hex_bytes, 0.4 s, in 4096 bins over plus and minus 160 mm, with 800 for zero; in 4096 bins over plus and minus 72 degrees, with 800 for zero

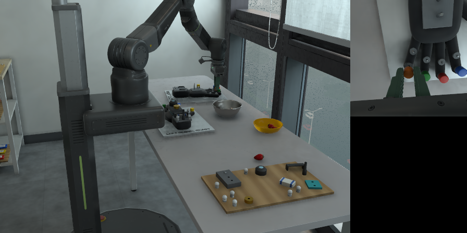R 220 566 1941, 0 100 0, -15 0 99, 17. Base. Camera 637, 0 35 94, 100 0 0

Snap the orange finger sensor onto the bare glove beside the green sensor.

8057F88E7800800800FFF800800800
